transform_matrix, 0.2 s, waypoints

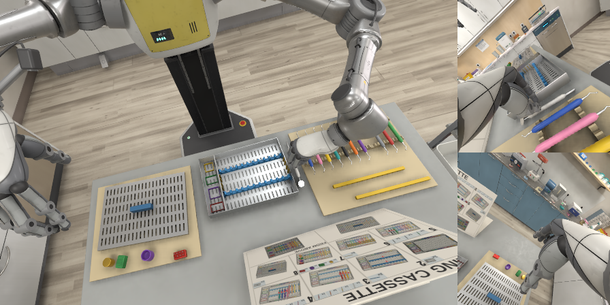R 680 -207 395, 0 0 -100, 100 0 0, 104, tips 9 -10 133, 25 112 135, 7 113 135, -11 113 131. L 578 269 41, -1 -20 -98, 4 98 -20, 0, tips 17 -41 134, 18 -60 135, 7 -47 80, -11 -44 71. Base. Camera 882 86 721, -50 -2 -87, 21 97 -15
right matrix: 0.000 1.000 -0.002 0.680 1.000 0.000 -0.001 -0.207 -0.001 -0.002 -1.000 0.395; gripper: 0.104; thumb: 0.009 -0.010 0.133; index: 0.025 0.112 0.135; middle: 0.007 0.113 0.135; ring: -0.011 0.113 0.131
left matrix: -0.999 0.037 -0.006 0.578 0.037 0.978 -0.204 0.269 -0.002 -0.204 -0.979 0.041; gripper: 0.000; thumb: 0.017 -0.041 0.134; index: 0.018 -0.060 0.135; middle: 0.007 -0.047 0.080; ring: -0.011 -0.044 0.071
base: 0.000 0.000 0.000

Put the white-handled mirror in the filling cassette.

right matrix: 0.000 1.000 -0.001 0.680 1.000 0.000 -0.001 -0.207 -0.001 -0.001 -1.000 0.395
left matrix: -0.999 0.045 -0.013 0.578 0.047 0.965 -0.256 0.270 0.001 -0.257 -0.967 0.028; thumb: 0.018 -0.041 0.134
